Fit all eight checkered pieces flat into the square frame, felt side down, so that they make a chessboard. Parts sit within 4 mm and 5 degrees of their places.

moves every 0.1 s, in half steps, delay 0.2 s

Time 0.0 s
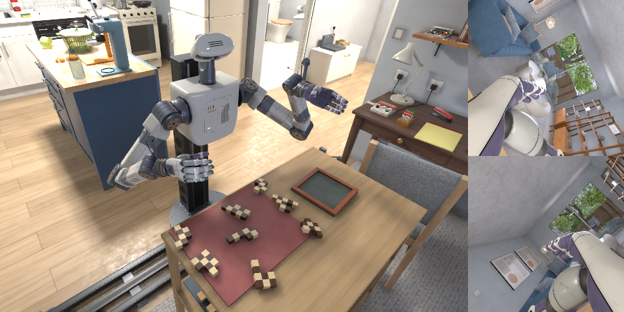C537 R485636424596485523516463409096t515488623i521606624m504606625r487607622l472604602e387706477 L588602473489484402402487513096t515512623i521394624m504394625r487393622l472396602e594680552

hold
R500496500 L500496500
R500484500e500484500 L500484500e500484500
R500468500e500468502 L500468500e500468502
R500454500e500454500 L500454502e500454500
R500446500e496450494 L500446502e502448496
R500442500e497448490 L500442500e503444492
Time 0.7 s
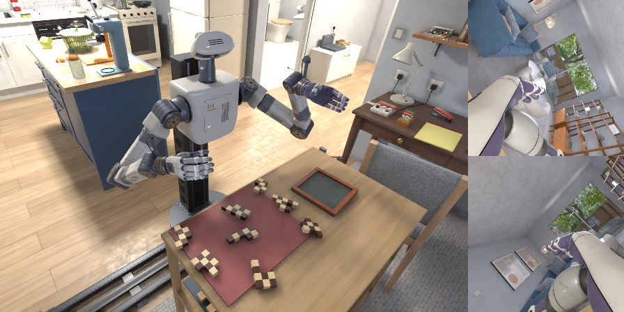C537 R485631424596485523516463409096t515488623i521606624m504606625r487607622l472604602e387700476 L588597472489484402402487513096t515512623i521394624m504394625r487393622l472396602e595674552

R500450500e498452496 L500450498e500450496
R500458500e500456502 L500458498e500458500
R500458500e500456502 L500458500e500458500
R500456500e500456500 L500456502e500456500
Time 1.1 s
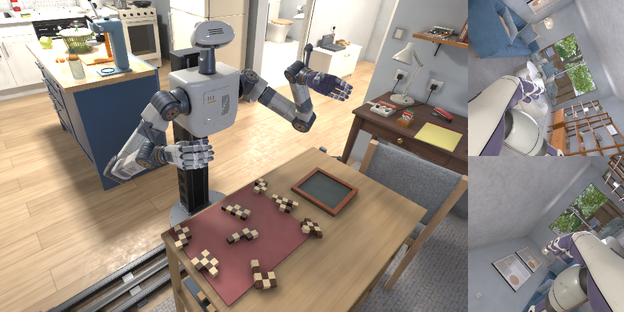C537 R485620424596485523516463409096t515488623i521606624m504606625r487607622l472604602e387690475 L588587472489484402402487513096t515512623i521394624m504394625r487393622l472396602e595664551

R500456500e500456502 L500456500e500456502
R500456500e502456502 L500458500e500456502
R500460500e502458506 L500460500e498460504
R500470500e505466510 L500470500e497468508
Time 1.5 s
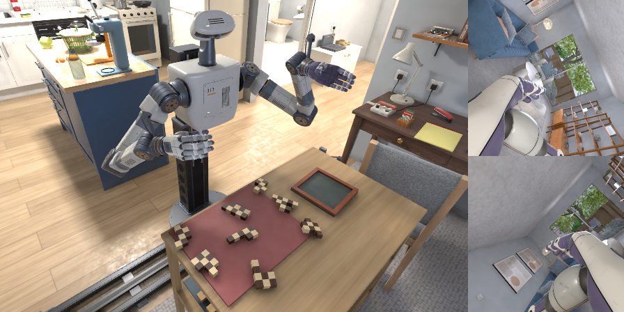C537 R485611424596485523516463409096t515488623i521606624m504606625r487607622l472604602e387681475 L588578472489484402402487513096t515512623i521394624m504394625r487393622l472396602e595655551

hold
L500498500
hold
hold
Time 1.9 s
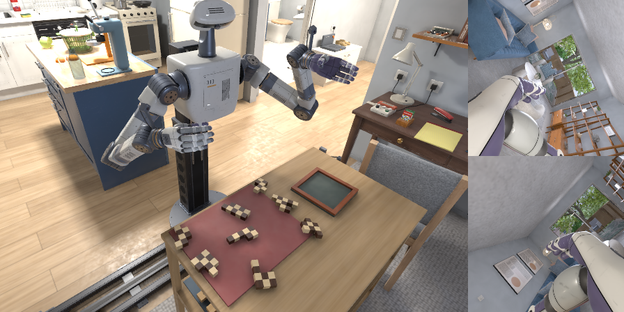C537 R485607424596485523516463409096t515488623i521606624m504606625r487607622l472604602e388677477 L588573473489484402402487513096t515512623i521394624m504394625r487393622l472396602e594651553

hold
hold
B500500498
B500500494
